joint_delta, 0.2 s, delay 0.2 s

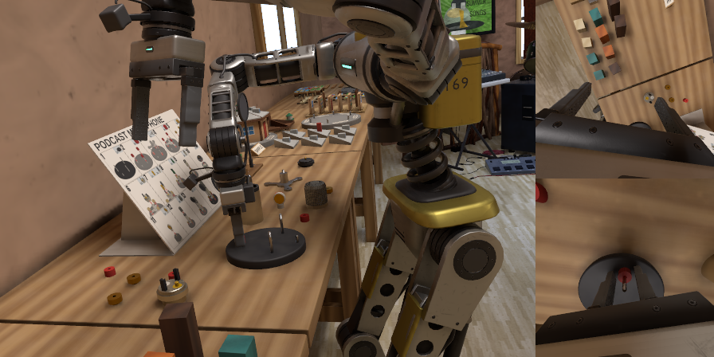R joints 91 13 -113 100 -93 67 -93, 375 -4 852, 0 0 -100, 1 -100 0, 33. L joints 132 59 -111 103 -81 98 -101, 444 323 1148, 22 17 -96, 62 -79 0, 110. Torso joints 421. Base. Camera 345 976 1256, -5 -96 -28, -99 9 -13

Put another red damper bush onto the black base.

R520507515514518516500500
